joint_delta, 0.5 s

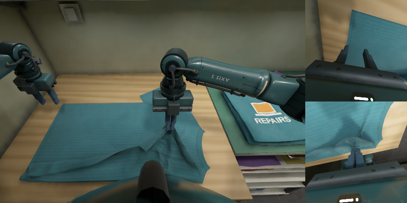R joints 75 24 -80 99 -91 100 75, 391 -57 959, -21 -1 -98, 0 -100 1, 4. L joints 61 52 -55 72 -110 95 14, 530 414 931, 0 0 -100, 2 -100 0, 45. Torso joints 432. Base. Head 0 46. Camera 110 0 1361, 70 0 -72, 0 -100 0

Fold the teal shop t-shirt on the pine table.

R475448487316526509374496 B500500500 E500501
